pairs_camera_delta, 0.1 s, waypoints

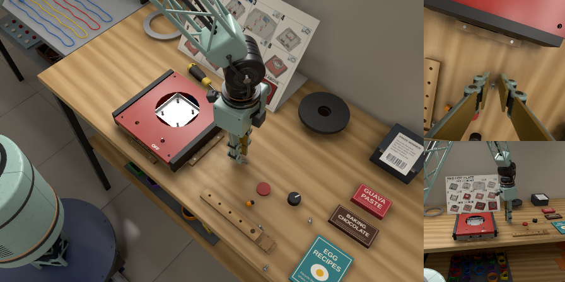R 76 30 1063, 4 57 82, 55 -70 46, 21. Base. Camera 947, 0 -55 -84

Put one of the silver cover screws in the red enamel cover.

position x=+1 y=+10 z=+14 rotation rx=+0.0 ry=+0.0 rz=-0.3 | base forward=+0 left=+0 turn_left=+0.0
